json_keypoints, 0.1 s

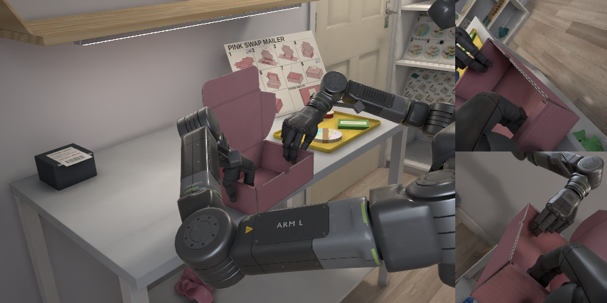R 570 -139 54, 12 29 -95, -5 96 29, 14, tips 16 36 123, 23 66 125, 6 65 126, -10 42 60, -21 40 55. L 567 94 36, 16 2 -99, 15 99 5, 3, tips 17 -39 123, 22 -59 125, 6 -56 123, -10 -43 55, -22 -42 51. Base. Camera -94 749 549, 66 -64 -39, -71 -71 -5
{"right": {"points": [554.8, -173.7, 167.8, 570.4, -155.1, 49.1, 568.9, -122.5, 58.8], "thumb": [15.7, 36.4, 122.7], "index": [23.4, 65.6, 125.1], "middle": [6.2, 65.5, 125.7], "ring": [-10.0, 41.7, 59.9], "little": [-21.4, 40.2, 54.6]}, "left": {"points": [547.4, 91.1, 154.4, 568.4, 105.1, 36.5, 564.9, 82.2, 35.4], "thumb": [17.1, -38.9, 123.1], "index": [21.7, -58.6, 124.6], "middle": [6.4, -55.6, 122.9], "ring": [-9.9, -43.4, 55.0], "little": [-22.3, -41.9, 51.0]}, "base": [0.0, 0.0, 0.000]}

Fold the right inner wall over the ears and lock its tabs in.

{"right": {"points": [554.3, -146.0, 169.5, 571.0, -152.5, 49.6, 569.3, -117.3, 52.6], "thumb": [15.7, 35.3, 122.7], "index": [23.5, 67.1, 125.1], "middle": [6.1, 66.9, 125.6], "ring": [-9.9, 40.7, 60.0], "little": [-21.0, 40.2, 54.5]}, "left": {"points": [547.0, 92.1, 140.9, 566.0, 105.8, 22.8, 562.9, 86.0, 21.7], "thumb": [18.8, -67.4, 108.4], "index": [20.3, -43.0, 118.5], "middle": [5.2, -45.2, 117.9], "ring": [-9.8, -43.0, 56.3], "little": [-21.5, -41.9, 50.4]}}
